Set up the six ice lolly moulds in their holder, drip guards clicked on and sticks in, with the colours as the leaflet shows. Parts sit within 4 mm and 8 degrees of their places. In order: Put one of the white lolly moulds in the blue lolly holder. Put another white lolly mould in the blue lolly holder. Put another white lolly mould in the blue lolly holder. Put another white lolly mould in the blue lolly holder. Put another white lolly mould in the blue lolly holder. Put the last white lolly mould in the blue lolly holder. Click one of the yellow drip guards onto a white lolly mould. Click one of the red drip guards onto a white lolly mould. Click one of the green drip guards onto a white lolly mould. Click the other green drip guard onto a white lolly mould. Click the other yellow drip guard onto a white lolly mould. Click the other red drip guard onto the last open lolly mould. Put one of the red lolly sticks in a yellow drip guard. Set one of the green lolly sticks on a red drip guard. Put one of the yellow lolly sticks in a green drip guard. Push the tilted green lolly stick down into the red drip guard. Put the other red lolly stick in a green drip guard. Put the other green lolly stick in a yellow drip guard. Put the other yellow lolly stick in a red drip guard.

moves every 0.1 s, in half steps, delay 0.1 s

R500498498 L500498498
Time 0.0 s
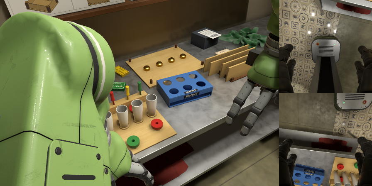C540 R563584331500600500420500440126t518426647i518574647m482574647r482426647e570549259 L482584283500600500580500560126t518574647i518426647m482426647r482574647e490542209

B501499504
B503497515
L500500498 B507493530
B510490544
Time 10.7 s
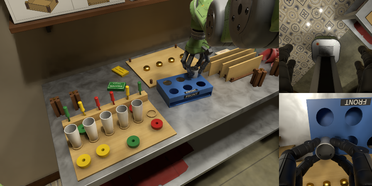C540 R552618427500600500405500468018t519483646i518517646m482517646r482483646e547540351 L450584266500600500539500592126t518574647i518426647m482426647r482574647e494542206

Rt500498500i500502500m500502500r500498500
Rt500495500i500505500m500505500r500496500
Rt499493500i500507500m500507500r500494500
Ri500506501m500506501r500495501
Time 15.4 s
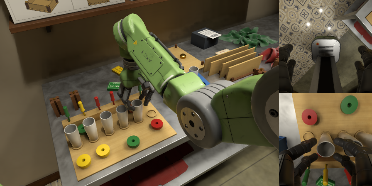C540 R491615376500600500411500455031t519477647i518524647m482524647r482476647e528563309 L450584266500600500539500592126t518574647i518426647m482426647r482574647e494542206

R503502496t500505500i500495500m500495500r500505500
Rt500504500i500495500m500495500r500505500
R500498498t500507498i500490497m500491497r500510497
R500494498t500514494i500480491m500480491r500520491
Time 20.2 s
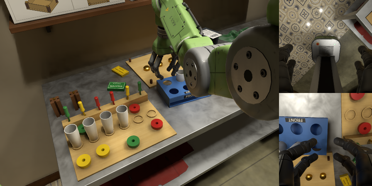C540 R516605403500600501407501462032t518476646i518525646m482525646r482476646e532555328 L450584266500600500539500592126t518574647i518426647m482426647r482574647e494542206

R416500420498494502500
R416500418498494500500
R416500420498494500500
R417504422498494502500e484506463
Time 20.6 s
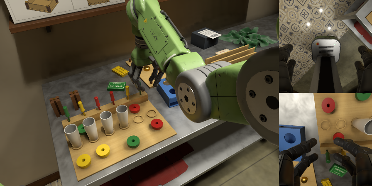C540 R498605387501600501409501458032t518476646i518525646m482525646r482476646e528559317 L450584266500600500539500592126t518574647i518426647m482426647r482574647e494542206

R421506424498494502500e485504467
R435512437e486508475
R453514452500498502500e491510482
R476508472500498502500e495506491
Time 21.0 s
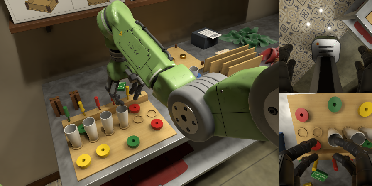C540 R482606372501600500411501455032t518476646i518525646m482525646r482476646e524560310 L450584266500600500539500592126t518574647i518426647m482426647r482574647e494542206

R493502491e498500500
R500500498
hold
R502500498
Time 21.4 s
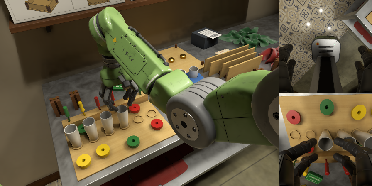C540 R478608369500600500411500454032t518476646i518525646m482525646r482476646e524561308 L450584266500600500539500592126t518574647i518426647m482426647r482574647e494542206

R502516498
R500534500
R500538500
R502530498t500502500i500498500m500498500r500502500
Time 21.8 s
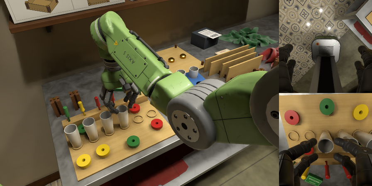C540 R478611369500600500411500454032t518476646i518525646m482525646r482476646e524562308 L450584266500600500539500592126t518574647i518426647m482426647r482574647e494542206

R502518498t500504500i500495500m500493500r500507500
R502508498m500496500r500504500
Rt500504500i500495500m500496500r500504500
Rt500504500i500495500m500496500r500504500
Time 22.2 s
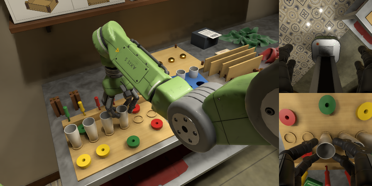C540 R478616369500600500411500454025t518479646i518521646m482520646r482480646e524563308 L450584266500600500539500592126t518574647i518426647m482426647r482574647e494542206

hold
R500496498t500503499i500494498m500495498r500505498
R500474498t500513495i500480491m500481492r500519492
R504448501t500521490i500469484m500470485r500530485
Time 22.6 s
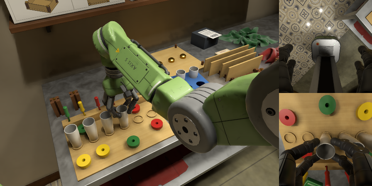C540 R478616369500600500411500454019t518482646i518518647m482518646r482482646e525563308 L450584266500600500539500592126t518574647i518426647m482426647r482574647e494542206

R511424508500502500500r500529485
R521412520500504500500t500518491i500473486m500474487r500527486
R536416538500506500500t500517492i500475487m500476488r500526487
R550432553498506498500t499516493i500476488m500477489r500525488
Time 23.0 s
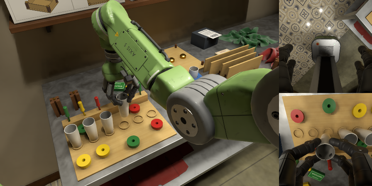C540 R481602371499600501410500455014t519485645i518515645m482515645r482484645e524559310 L450584266500600500539500592126t518574647i518426647m482426647r482574647e494542206

R561450564498506498500
R568466570500506500500r500524488
R571480574500506500500
R571488574
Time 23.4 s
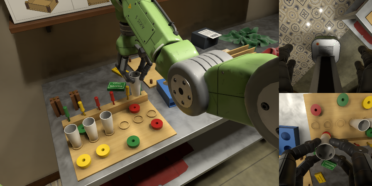C540 R493591385500600500409500460014t519485645i518515645m482515645r482484645e525552319 L450584266500600500539500592126t518574647i518426647m482426647r482574647e494542206

R571494574502504498500
R569500572502506498500t499515493i500477489m500478490r500524489
R569506572502506500500
R569512572502506500500
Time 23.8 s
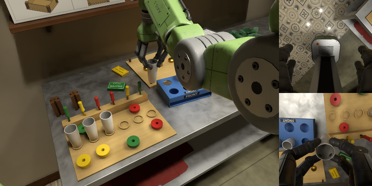C540 R508590401500600499407500463014t519485645i518515645m482515645r482484645e529548330 L450584266500600500539500592126t518574647i518426647m482426647r482574647e494542206

R564526567502506500500
R554542555
R531552531502504498500
R511550508
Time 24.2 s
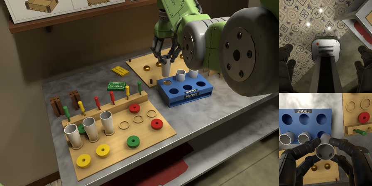C540 R522596416499600499406499466014t519485645i518515645m482515645r482484645e533545341 L450584266500600500539500592126t518574647i518426647m482426647r482574647e494542206

R499530496
R497508495504500501500
hold
hold
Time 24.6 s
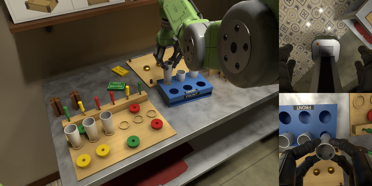C540 R523603417500600499405500467014t519485645i518515645m482515645r482484645e534547341 L450584266500600500539500592126t518574647i518426647m482426647r482574647e494542206

R502500498
hold
R503504496
R501514496
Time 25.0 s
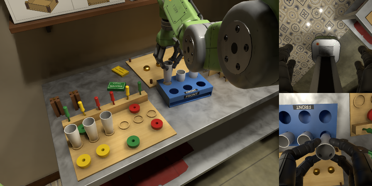C540 R523603417500600500405500467014t519485645i518515645m482515645r482484645e534547341 L450584266500600500539500592126t518574647i518426647m482426647r482574647e494542206

R501528496
R501542496
R503550496
R502548498
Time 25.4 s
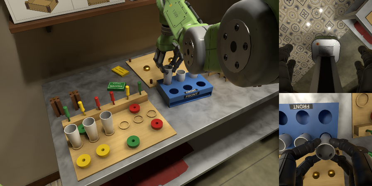C540 R523610417500600500405500468014t519485645i518515645m482515645r482484645e534549341 L450584266500600500539500592126t518574647i518426647m482426647r482574647e494542206

R500534498t500508497i500488496m500488496r500513496
R500518498t500501500i500499500m500499500r500501500
R501506496t500499500i500501500m500501500r500499500
Rt500499500i500501500m500501500r500499500
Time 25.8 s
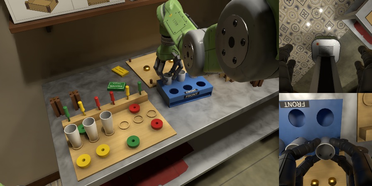C540 R523618417500600500405500467016t519484646i518516646m482516646r482484646e534550341 L450584266500600500539500592126t518574647i518426647m482426647r482574647e494542206

Rt500498499i500501499m500501499r500499499
R502500498t500497500i500502500m500502500r500498500
Rt500496500i500504500m500504500r500496500
Rm500504500r500496500
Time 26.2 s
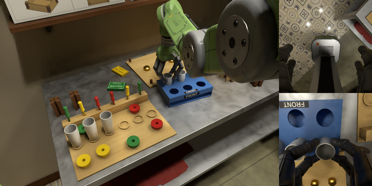C540 R523618417500600500405500467021t519481645i518518645m482518645r482482645e534550341 L450584266500600500539500592126t518574647i518426647m482426647r482574647e494542206

Rt500499500r500498500
R499482494t500499500i500502500m500502500r500498500
R495458491t500498501i500502501m500502501r500498501
R478444476500498500500i500502501m500502501
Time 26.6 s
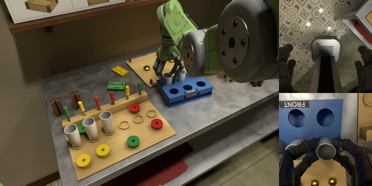C540 R523617417500600500405500467027t519478645i518522646m482522645r482478646e534551340 L450584266500600500539500592126t518574647i518426647m482426647r482574647e494542206

R449446449500496500500t500498501i500502501m500502501r500498501
R430458430500494500500
R422472421498494500500i500501500
R418484418498494500500
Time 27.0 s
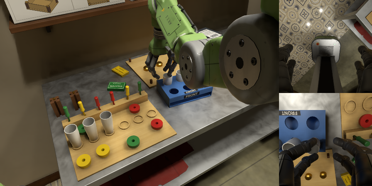C540 R514607408500600501406500465031t519476647i518524647m482524647r482476647e531553332 L450584266500600500539500592126t518574647i518426647m482426647r482574647e494542206

R418492418498494500500
R420496420498494500500
R420498420498494502500
R418500418498494502500
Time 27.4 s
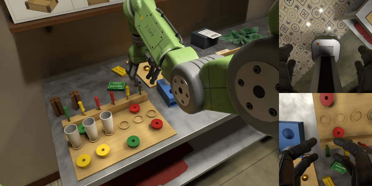C540 R496604391501600501408501461032t519476647i518524647m482524647r482476647e526557321 L450584266500600500539500592126t518574647i518426647m482426647r482574647e494542206

R418500418498494502500
R420502418498494500500
R420504418498494500500
R429508428500494502500
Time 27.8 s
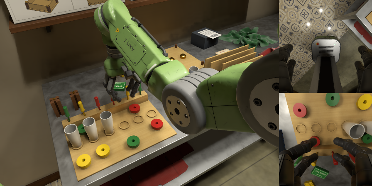C540 R478605374501600500410501457032t519476647i518524647m482524647r482476647e522560313 L450584266500600500539500592126t518574647i518426647m482426647r482574647e494542206

R444514442500496502500
R466512462
hold
hold
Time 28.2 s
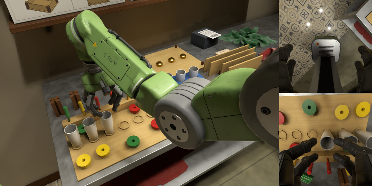C540 R466607362501600500411501455032t519476647i518524647m482524647r482476647e518561308 L450584266500600500539500592126t518574647i518426647m482426647r482574647e494542206

hold
R500498498
R500508498
R500528500
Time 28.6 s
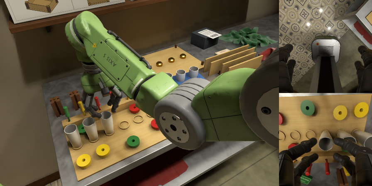C540 R466607362500600500411500455032t519476647i518524647m482524647r482476647e518561308 L450584266500600500539500592126t518574647i518426647m482426647r482574647e494542206

R500538500
R500536500
R502524498t499505500i500495500m500495500r500505500
R502512498
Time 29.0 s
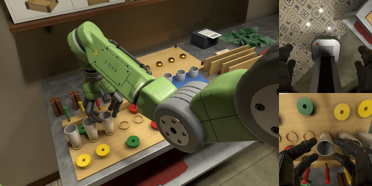C540 R465615362500600500411500455032t519476647i518524647m482524647r482476647e519563308 L450584266500600500539500592126t518574647i518426647m482426647r482574647e494542206

R503504496t500505500i500495500m500495500r500505500
Rt500505500i500495500m500495500r500505500
Rt500506498i500492497m500492497r500508497
Rt500514494i500479491m500480491r500520491
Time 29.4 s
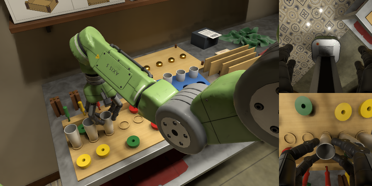C540 R465617362500600500411500455021t518482647i518519647m482519647r482481647e519564308 L450584266500600500539500592126t518574647i518426647m482426647r482574647e494542206

R500484498t500518491i500474487m500474487r500525487
R502456500t500515493i500478490m500478490r500521490
R515430506t500513494i500479491m500480492r500520492
R536416516500502500500t499511496i500482493m500483494r500517494
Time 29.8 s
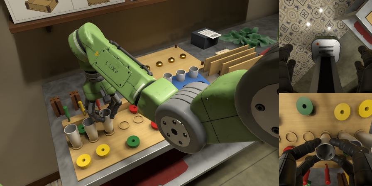C540 R465612363500600500411500455015t519485645i518516645m482515645r482485645e519563308 L450584266500600500539500592126t518574647i518426647m482426647r482574647e494542206

R558418528t499513495i500479491m500480492r500520492
R579432539498504498500t499515494i500477490m500478490r500523490
R592450547498504498500t500516493
R597464552500504498500t500515493i500478490m500479490r500522490
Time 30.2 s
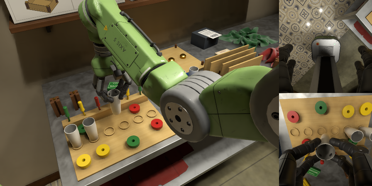C540 R477596368499600500410500456015t519485646i518516645m482515645r482485645e522558310 L450584266500600500539500592126t518574647i518426647m482426647r482574647e494542206

R599476554500504498500t499514494i500479491m500480491r500521491
R601484553498506498500
R601488553t499513494i500480491r500520491
R601492553500504498500
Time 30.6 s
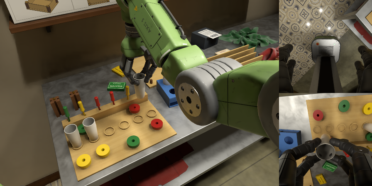C540 R497591380500600500409499459015t519485645i518516645m482515645r482485645e528553314 L450584266500600500539500592126t518574647i518426647m482426647r482574647e494542206

R601496553502504498500i500480492m500481492r500519492
R601498553502504498500
R601502551500504500500
R601504553500506498500
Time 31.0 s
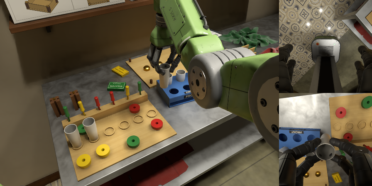C540 R519590392500600500408499462015t519485645i518516646m482515645r482485645e534551320 L450584266500600500539500592126t518574647i518426647m482426647r482574647e494542206

R599508552502506498500
R599510552
R597520550502504498500
R595530550502504498500
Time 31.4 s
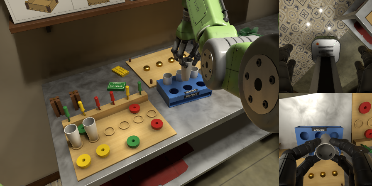C540 R540592403499600499406499465015t519485645i518516646m482515645r482485645e541550329 L450584266500600500539500592126t518574647i518426647m482426647r482574647e494542206

R577540539502504500500
R549548524
R523540510
R506518501
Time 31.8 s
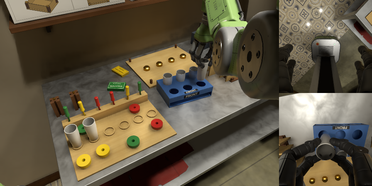C540 R557601412499600499406499467015t519485645i518516646m482515645r482485645e548549337 L450584266500600500539500592126t518574647i518426647m482426647r482574647e494542206

hold
R499498496502500498500t499508497i501487495m501488495r501512495
hold
R500504498
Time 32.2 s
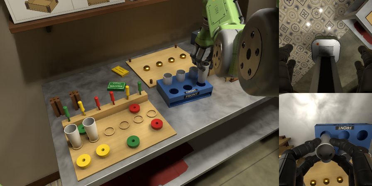C540 R557603412500600500406500467015t519485645i518516646m482515645r482485645e548550336 L450584266500600500539500592126t518574647i518426647m482426647r482574647e494542206

R499514496
R499528496
R500544498
R500550498
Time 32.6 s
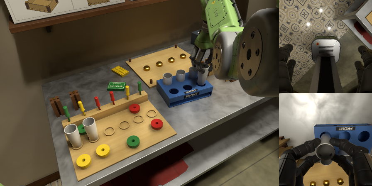C540 R557607412500600500406500467016t518484646i518516646m482516645r482484645e548551336 L450584266500600500539500592126t518574647i518426647m482426647r482574647e494542206

R500546498t500511496i501484494m501485494r501515494
R501534496t500506498i500492497m500492497r500508497
R503520496t499500500i500500501m500500501r500500501
R502506498t500499500i500501500m500501500r500499500
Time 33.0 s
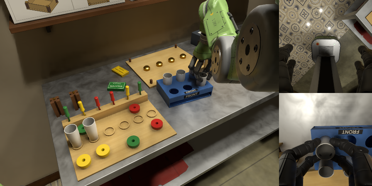C540 R557617412500600500406500467016t519484646i518516646m482516645r482484645e548553336 L450584266500600500539500592126t518574647i518426647m482426647r482574647e494542206

R501500496t500498500i500501500m500501500r500499500
R501500496t500498499i500502499m500502499r500498499
Rt500497500i500503500m500503500r500497500
Rt500494500i500506500m500506500r500494500
